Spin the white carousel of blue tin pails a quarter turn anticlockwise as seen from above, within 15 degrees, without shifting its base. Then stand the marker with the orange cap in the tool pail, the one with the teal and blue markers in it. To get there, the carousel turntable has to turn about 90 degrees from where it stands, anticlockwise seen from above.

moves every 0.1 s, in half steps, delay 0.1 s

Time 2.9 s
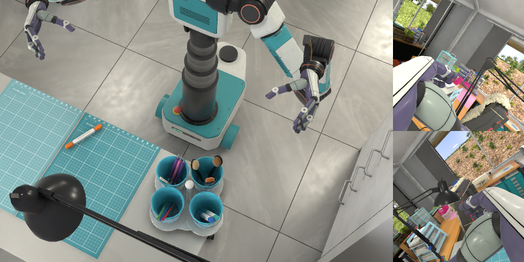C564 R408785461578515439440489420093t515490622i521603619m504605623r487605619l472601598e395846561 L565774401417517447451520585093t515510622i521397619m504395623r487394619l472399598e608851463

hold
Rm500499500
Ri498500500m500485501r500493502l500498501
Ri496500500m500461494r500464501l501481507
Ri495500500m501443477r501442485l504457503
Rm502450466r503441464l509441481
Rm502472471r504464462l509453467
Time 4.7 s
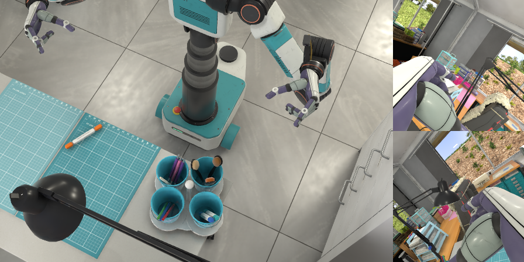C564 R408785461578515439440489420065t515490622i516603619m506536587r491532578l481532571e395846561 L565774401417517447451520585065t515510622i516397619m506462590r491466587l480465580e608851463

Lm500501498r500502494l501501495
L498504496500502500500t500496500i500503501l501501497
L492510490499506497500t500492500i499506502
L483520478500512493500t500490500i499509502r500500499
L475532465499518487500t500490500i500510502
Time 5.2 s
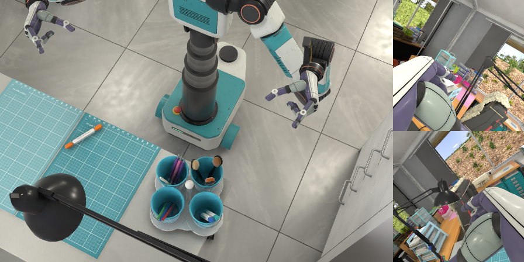C564 R408785461578515439440489420065t515490622i516603619m506536587r491532578l481532571e395846561 L564775400416518449453521586059t515506622i516400620m506464587r491469579l481468571e607852463

L465544454498524485500t500490500i500509502
L459552448499530483500t500489500i500505501
L458556447498532480500t500490500i500505501
L457556449498532480500t500493500i500507501
L457554452497532482500t500494500i500509501
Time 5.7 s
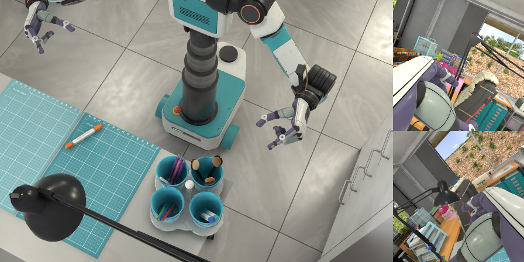C564 R408785461578515439440489421065t515490622i516603619m506536587r491532578l481532571e395846561 L554788388410531471479527594037t515490622i515412622m506464587r492469578l481468571e606853463

L457556456497532482500t500496500i500507500
L456556461498530480500t500496500i500503500
L457554463498530480500t500502500i500502500
L457554468498532480500t500501500i500502500
L457556470498532480500t500499500
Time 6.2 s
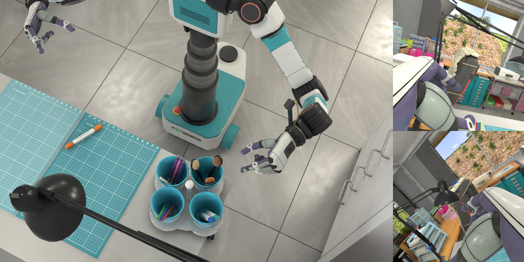C564 R408785461578515439440489421065t515490622i516603619m506536587r491532578l481532571e395846561 L541805377412548498514529595026t515483622i516421623m506464587r492469578l481468571e605848456

L459556474498530480500t500497499i500503500m500500499r500500499l501500499
L459556479500530481500t501487498i501514499m500501496r500501496l501500497
L457554482499532483500t500499500i499500500m500499500r499500500l501500500
L456554487497532482500i499496500m500500501r500500501
L459556490497530479500
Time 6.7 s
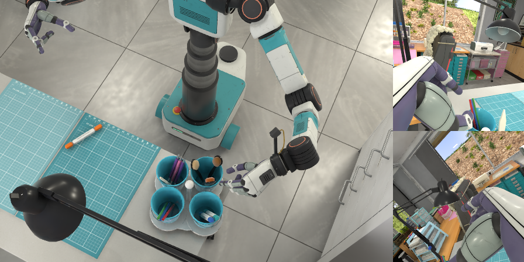C564 R408785461578515439440489421065t515490622i516603619m506536587r491532578l481532571e395846561 L530821371426563524547524585014t516477621i516430623m506464585r491469576l482468569e596843445

R501498503 L459556493498530480500m500500501
L459556498498530480500
L458556502498532480500
L462552504497530482500
L467546503498524485500
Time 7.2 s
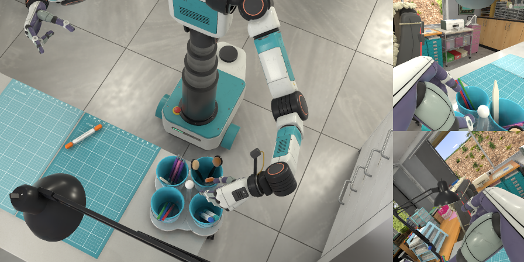C564 R408785461578515439440489421065t515490622i516603619m506536587r491532578l481532571e395846561 L519838370449575542575514565023t515482622i515423623m506464587r492469578l482468570e583838436

L475534503499518487500
L483522504498512492500
L493510503499506494500
L497502501
R502498501 L499498502500500500500
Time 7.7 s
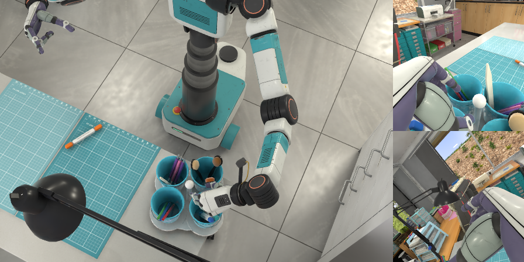C564 R408785461578515439440489420065t515490622i516603619m506536587r491532578l481532571e395846561 L513847371464580548585506552023t515482622i515423623m506464587r492469578l482468570e575835432

hold
hold
L497502505
L491508511
R499500502 L482520517
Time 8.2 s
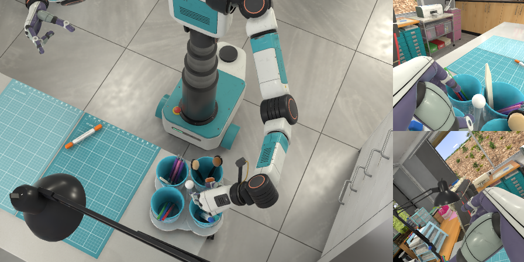C564 R408785461578515439440489421065t515490622i516603619m506536587r491532578l481532571e395846561 L513848372465580548585506552023t515482622i515423623m506464587r492469578l482468570e575836433

R500500500 L476528527t500499500i500501500
L475528529t500496500i500505500
R502498501 L482520522t500492500i500508500
L490510512500502500500t500490500
L497504505t500496500i500507500
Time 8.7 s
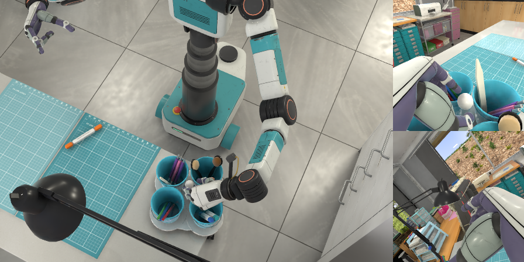C564 R408785461578515439440489420065t515490622i516603619m506536587r491532578l481532571e395846561 L507854378465580548585506552015t515476622i515429623m506464587r492469578l482468570e576843436

L499502502t500497500
L499502502t500500499
L501502503t500495498i501508499m500501498r500500498l500500499
L501504503t501489497i502514498m500502496r500501496l501501497
Lt502486496i503518496m500502496r500501496l502501496
Lt501487496m500502496r500501496l502500496
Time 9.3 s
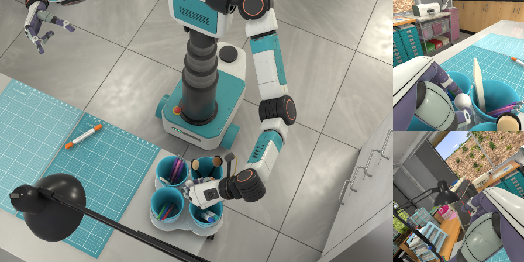C564 R408785461578515439440489420065t515490622i516603619m506536587r491532578l481532571e395846561 L506854378465580548585507552006t515470621i515434623m506465584r492469576l482469568e575843436

Lm500502496r500501496l502500496
Lm500501496r500501496l501501496
Li502517496m501501496r500501496l501501496
L502502504500498500500m501501496r500501496l501501496
R501498503 L502502504500494500500m500501496r500501496
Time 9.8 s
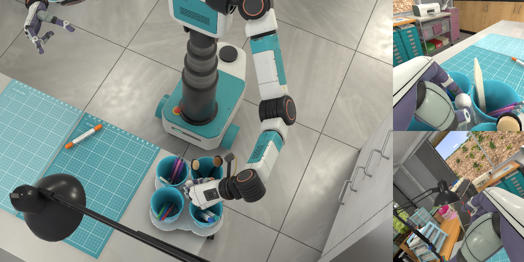C564 R408785461578515439440489420065t515490622i516603619m506536587r491532578l481532571e395846561 L506854378465580548585506552004t516470621i516434623m506467579r492471571l483470562e575843436

L503502507500486500500m500501496r500501496l500500498
L502502504501478498500m500501496r500501496
L504504505501472498500
R502500501 L504504505500466500500t503489497i502518496m500500497r500500497l500499499
L504504505500462500500
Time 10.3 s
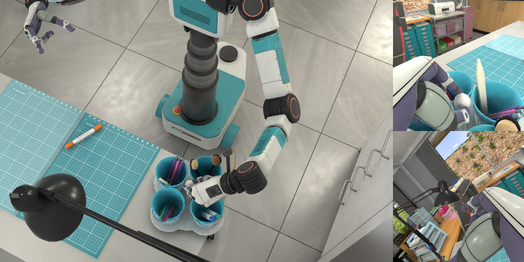C564 R408785461578515439440489420065t515490622i516603619m506536587r491532578l481532571e395846561 L506854378456580540574506567003t514469621i516433623m507468573r492472566l483470558e582848442

L503504507500462500500
L503504507500462500500t502488496m500499498r499499498l501499500
R501498503 L502504508502462501500
L500502507502464501500t501489497i502515497
L500504507501464498500t501490497
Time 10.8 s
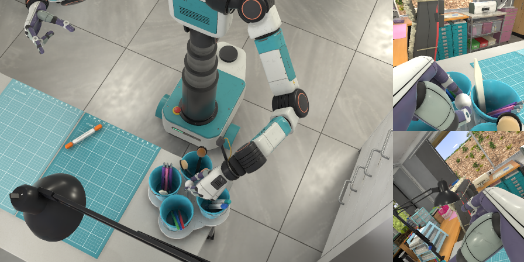C564 R408785461578515439440489420065t515490622i516603619m506536587r491532578l481532571e395846561 L506854379444580522545507589004t516470621i515434623m507467570r492471564l483469557e590853450

R500500500 L500504507501462498500i502514497r500500498
L500504507500462500500t501490497i502513497
L500504507500462500500t501491497
L498504506500462500500i502512497e480526516
L497504505500464500500t501489496i502515497
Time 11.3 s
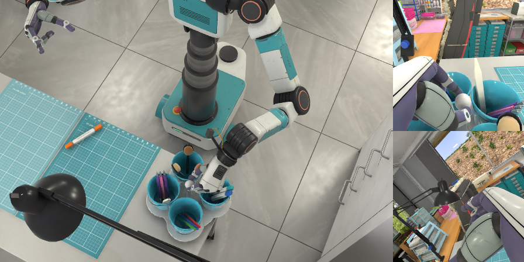C564 R408785461578515439440489420065t515490622i516603619m506536587r491532578l481532571e395846561 L506854379440580501511507599004t516470621i516434623m507467570r492471564l483469557e589858455

L498502506503464499500t501487496i502516497
L497502505503462499500
L497504505500462500500i502516496
L496504507500462500500t501488496i502514497
L495504504501462498500t501489496i502513497
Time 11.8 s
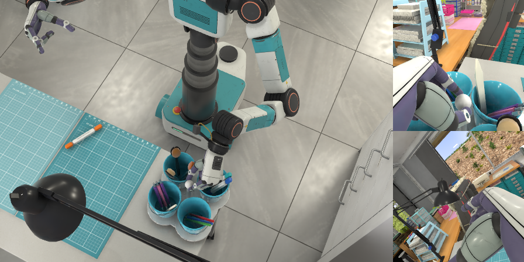C564 R408785461578515439440489420065t515490622i516603619m506536587r491532578l481532571e395846561 L506854379443580480475507597004t516470621i516435623m507467570r492471564l483469557e580864457

L495504504501466498500t501488496i502515497
L495504504500470500500t501487496
L496502502500476500500i501516496
L496502502500484500500i501515496
L497504501501492498500
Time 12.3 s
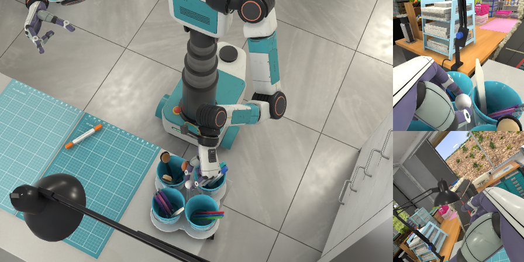C564 R408785461578515439440489420065t515490622i516603619m506536587r491532578l481532571e395846561 L506854379451580465450507586004t515471621i515435623m507467570r492471564l483469557e572867457

hold
hold
R501506498500498504500t500502500i500498501 L499502502t501490497i502511498r500500499
R502514497500496512500t500506500i499495501 Lt500497499i500503499l501500500
R503522495501494517500t500509500i499493502 L499500502t500501500i500500499r499500500l499500500
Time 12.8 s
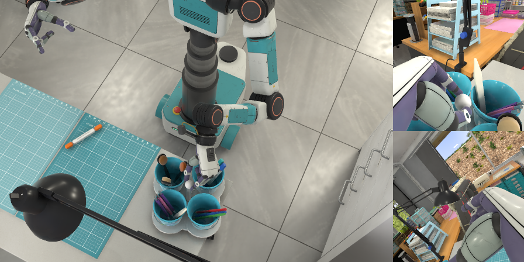C564 R408786461578517440442487420063t515491622i516602619m506536587r491532578l481532571e396847561 L506854379452580464448507585005t516471621i515434623m507467570r492471564l483469557e571867456

R506528494501492522500t500510500i500491502 L501496503i500499500r499500500l500500501
R508538491502490527500t500510500 L505488503t500501500r500500499l500500501
R509544489501488532500t500511500i500493502 L508476505t500502500r501500500l501500500
R511546490502488534500t500511500i500495501 L514454509t500505500i500497500m500500503r500500502l501500502
R509546489502488534500t500509500i500493501 L522434507t500509501i500492500r500499507l500500505e504476472
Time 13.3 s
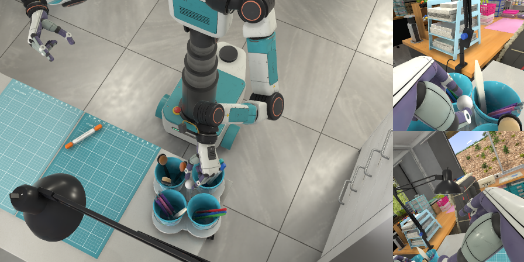C564 R410797459577537448454475415041t515507622i515590622m506536587r491532578l481532571e396847560 L507851381452580465448506585007t516473621i515432623m507467570r492471564l483469557e571865454

R509546489502488534500t500506500i500491501 L538426496499500502500i500492500m499498510r499499506l500500507e513468468
R511546490501488536500t500504500i500490501 L557428481t499505501m500499506l500499509e524466470
R513546491501488536500t500504500i500492500 L571438467499502502500t499503500m499497510r500499503l500500506e534466476
R511546490502488534500t500504500 L577446457499502502500i500499500m500498507r500499503l500500505e540468482
R512546489502488534500t500505500i499495500 L580448456498502503500t500501500m500498507r500499503l500500504
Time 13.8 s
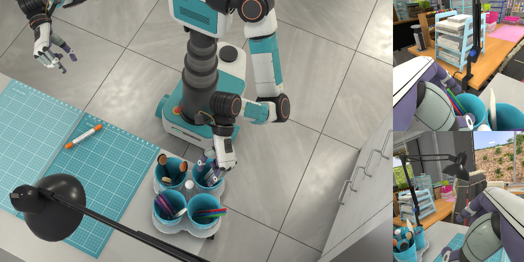C564 R413810456567560456473464411026t515516622i516578623m506536587r491532578l481532571e396847559 L519834377451579464448507585021t515481622i515424623m507466580r492470573l482469565e576858448

R512548489502486534500t500505500i499497500 L583448463m500499503r499499503
R513548491502486534500t500499500i500497500 L585448474498500503500m500499502r499499503l500499502
R513548491502488534500t500500499 L587446486498502503500
R513546491501488536500t500502500i500499500 L590446500r500500501l500499502
R513546491499488535500 L591448510499500502500
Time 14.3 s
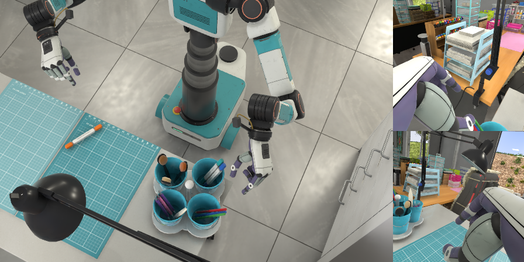C564 R415826453546582465500461408019t515520622i515573623m506536587r491532578l481532571e395846557 L545817368448577464450506586023t515482622i516423623m507464586r491469578l482468570e589848445

R514548490500488533500 L588450518498502503500
R514550490502488534500 L587450527498502503500
R514548490502488534500 L587450531e550474515
R513548491502488534500 L582452535497500501500e565466525
R513548491502488534500 L573458534497502501500e564468529
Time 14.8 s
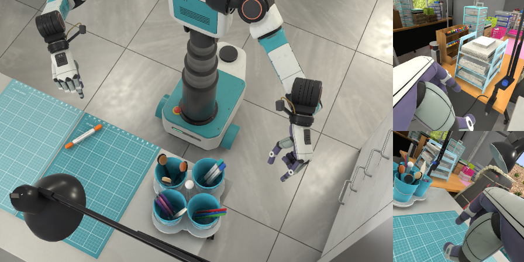C564 R418839451523593470521465409017t515523622i515573623m506536587r491532578l481532571e395846556 L567805374446576463451506587023t515482622i516423623m507464586r491469578l481468571e599843448

R514550492500486533500 L562464530499502502500e556470528
R514550490499486535500 L544474521e535478520
R514550490501488536500 L525484513e516488508
R513550491502488534500 L510492506
R513552491502488534500 L503498502
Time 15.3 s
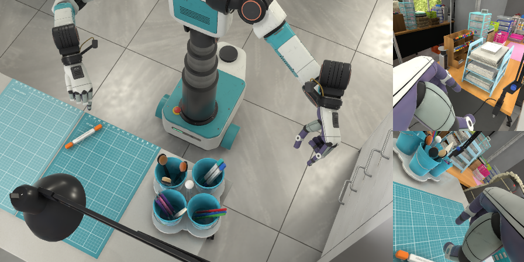C564 R421855448491596472545478413017t515523622i515573623m506536587r491532578l481532571e396848553 L582796381445575463451507587023t515482622i516423623m507464586r491469578l481468571e612836454

R514550492500488533500
R514550492500488533500
R511544493501490529500
R508534495501492524500
R507526497501494517500
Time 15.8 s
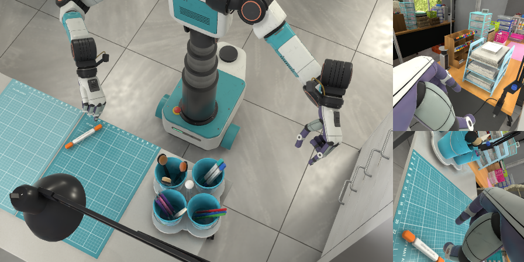C564 R423868445466589470558495419017t515523622i515573623m506536587r491532578l481532571e399852551 L582796381445575463451507587023t515482622i516423623m507464586r491469578l481468571e612836454

R507518497500494512500
R503510499500496507500
hold
hold
R500506500
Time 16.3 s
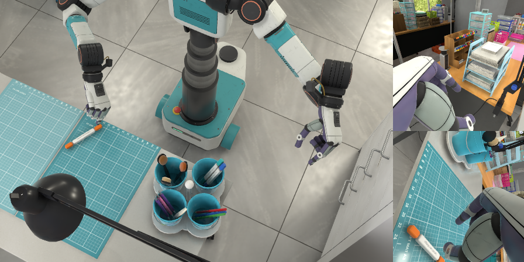C564 R424872445460586469561500421017t515523622i515573623m506536587r491532578l481532571e399853550 L582796381445575463451507587023t515482622i516423623m507464586r491469578l481468571e612836454

R501518503
R501532506
R501544506500502500500
R501554506
R501558506t500502500i500494500
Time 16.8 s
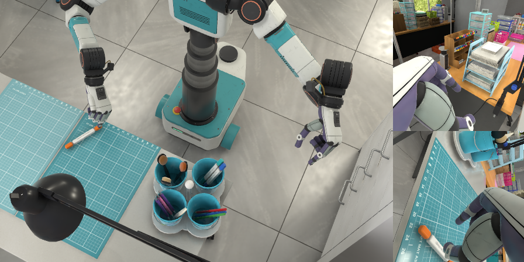C564 R424880446460586470560500420017t515523622i515573623m506536587r491532578l481532571e401855553 L582796381445575463451507587023t515482622i516423623m507464586r491469578l481468571e612836454

R500554507t500505500i501491499
R502548508t500505500i501492499
R501536506t500505500
R501522503t500505500i499500500
R502510501t500505500
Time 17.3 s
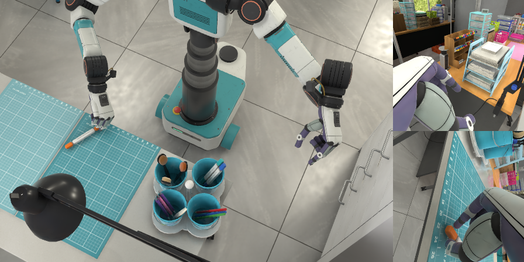C564 R424893447460586470560500420006t515529622i516564622m506536587r491532578l481532571e404858557 L582796381445575463451507587023t515482622i516423623m507464586r491469578l481468571e612836454

R500504500t500505499
Rt500506500i500499500
R498502499i500498500
R498502499t501504500
R498504499t501500500i500499500
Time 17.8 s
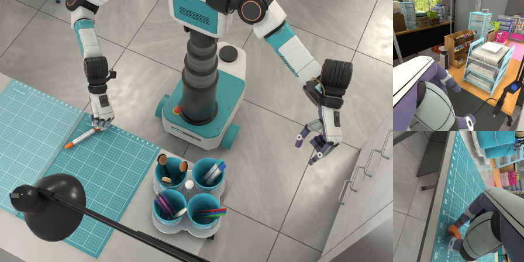C564 R424894447460586470560500420000t514535622i515564622m506536587r491532578l481532571e404859557 L582796381445575463451507587023t515482622i516423623m507464586r491469578l481468571e612836454

Rt502508497i501492499m500500499r500499498l501500499
Rt503516494i502484496m500498496r500499496l502499496
Rt504522491i503479494r500499496
Rm500498496r500499496l502499496
R500500500t504522491i503480494m501498496r500499496l502500496
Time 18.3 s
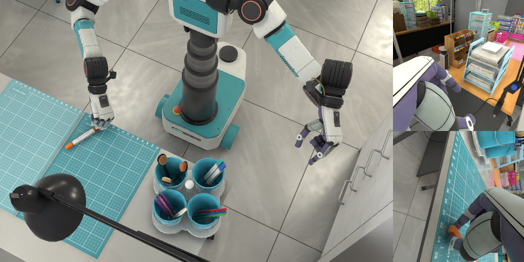C564 R424894447460586470560500420000t513536622i516561622m506534583r491531575l483531566e404859557 L582796381445575463451507587023t515482622i516423623m507464586r491469578l481468571e612836454

R503492499499502497500m501498496r500499496l501500496
R507480497499504494500m500499496r500499496l501499496
R513456494499506487500t504517494i502488497m500499496r500499496l501499496
R518434490497510479500t503512496i501494498m500499496r500499496l501500496e502502482
R525418487497514475500t503513496m500499496r500499496
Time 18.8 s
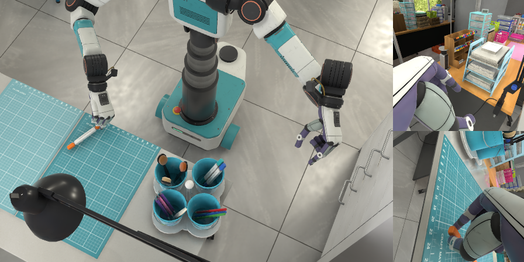C564 R427885446467589470556493417000t514535622i516560622m507532577r492529569l484530559e404859555 L582796381445575463451507587023t515482622i516423623m507464586r491469578l481468571e612836454

R532408483497516472500m500499496r500500496
R540408478495516471500m500500496r500500496l500501499 L500500500
R548414476498514470500
R555418473498514470500
R559422471497516472500m500501498r500500497
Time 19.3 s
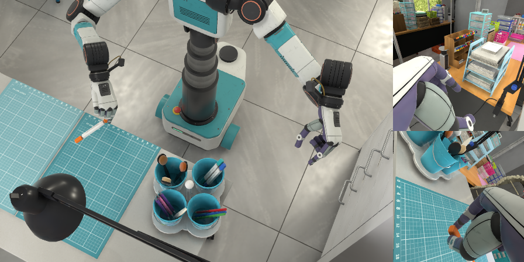C564 R440861439489595471538477411000t514535622i516561622m507532572r492529565l483531557e407861540 L582796381445575463451507587023t515482622i516423623m507464586r491469578l481468571e612836454

R561426470497516472500
R563428469497514472500i501491498
R563428469495514473500t503515494i502489497
R563428471495514473500t503517493i502486496
R563428471495514471500t503519492i502484495
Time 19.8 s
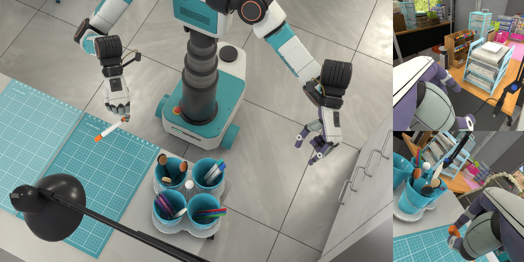C564 R458841431510594468517466407000t514536622i516562622m507533570r492529564l483531556e417861518 L582796381445575463451507587023t515482622i516423623m507464586r491469578l481468571e612836454

R563428469495514471500t503520491i503481494
R564430470497514472500t504522490i504479493
R564430470497516472500e528466433
R567432469495516471500t504521491e504448441
R568436467495516471500e497442446
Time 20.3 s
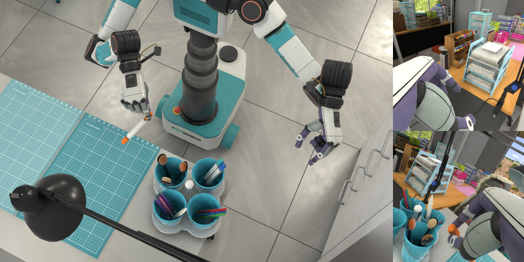C564 R475823423529588462496462408000t514537622i519562622m507533570r492529564l483531556e427857502 L582796381445575463451507587023t515482622i516423623m507464586r491469578l481468571e612836454

R571446467496516469500e501442451
R574454466494516468500e505446456
R576466465494516468500e511452460
R577480464496516469500e516460463
R580502463495516466500e526476469
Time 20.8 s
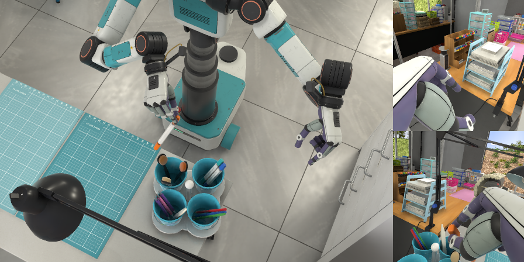C564 R498810411548574452468464412000t514537622i519562622m507533570r492529564l483531556e429839486 L582796381445575463451507587023t515482622i516423623m507464586r491469578l481468571e612836454

R580522463495516466500e549510479
R580536463496516469500t506521491e574538488
R578546467495514471500e568538493
R558556475496512476500e538530503
R533560485497510482500e515524510
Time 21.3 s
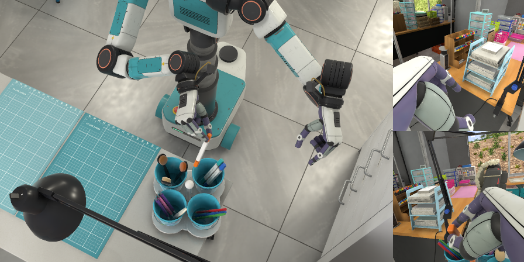C564 R520820401559557442447473419000t515537622i519562622m507533570r492529564l483531556e443845483 L582796381445575463451507587023t515482622i516423623m507464586r491469578l481468571e612836454

R515546495497506486500t505518492i500482494m500500499e501514510
R504530500498504492500t504512496i498488497e493506507
R500514500t504510497i498491498
hold
hold
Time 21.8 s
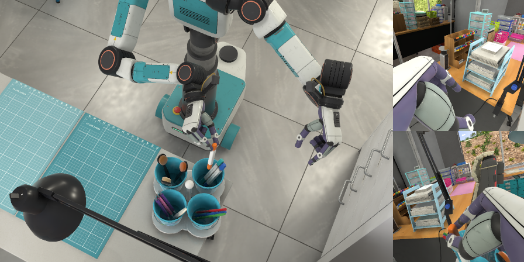C564 R522827400561552439442476422000t517536622i516562622m507533570r492529564l483531556e443847484 L582796381445575463451507587023t515482622i516423623m507464586r491469578l481468571e612836454

Rt500511496
hold
hold
R499498502
hold
